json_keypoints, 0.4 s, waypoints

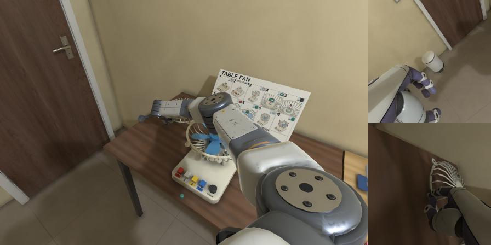R 662 -558 15, -20 -25 -95, 75 -66 2, 0, tips 33 78 94, 28 111 121, 5 41 64, -10 38 59, -22 37 54. L 279 451 425, 0 -1 -100, -100 0 0, 26, tips 15 -26 124, 24 -67 126, 6 -67 125, -10 -40 66, -22 -39 59. Base. Head -47 39. Camera 107 -62 645, 53 -57 -63, -73 -68 0
{"right": {"points": [685.8, -528.3, 129.2, 654.6, -551.3, 15.2, 669.5, -564.6, 15.6], "thumb": [32.6, 78.0, 94.4], "index": [28.3, 110.7, 120.9], "middle": [5.3, 40.5, 64.3], "ring": [-9.9, 37.5, 58.8], "little": [-22.2, 37.4, 54.3]}, "left": {"points": [278.8, 451.3, 545.4, 256.0, 450.7, 425.3, 302.4, 450.4, 425.5], "thumb": [15.3, -25.9, 124.3], "index": [24.1, -67.3, 125.9], "middle": [6.4, -67.5, 125.5], "ring": [-10.0, -40.2, 65.9], "little": [-21.6, -39.3, 59.1]}, "base": [0.0, 0.0, 0.000], "head": [-0.819, 0.685]}

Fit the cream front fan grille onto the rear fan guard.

{"right": {"points": [677.7, -509.3, 126.0, 644.8, -531.6, 12.4, 659.7, -544.9, 12.4], "index": [29.3, 108.8, 121.9], "middle": [5.3, 40.5, 64.2], "ring": [-9.9, 37.8, 59.1], "little": [-22.0, 37.4, 54.2]}, "left": {"points": [279.7, 450.6, 545.6, 256.5, 450.0, 425.5, 303.5, 449.8, 425.7], "thumb": [15.3, -26.0, 124.3], "middle": [6.3, -67.9, 125.4], "ring": [-10.0, -40.2, 65.8], "little": [-21.4, -39.3, 59.2]}, "base": [0.0, 0.1, 0.000]}
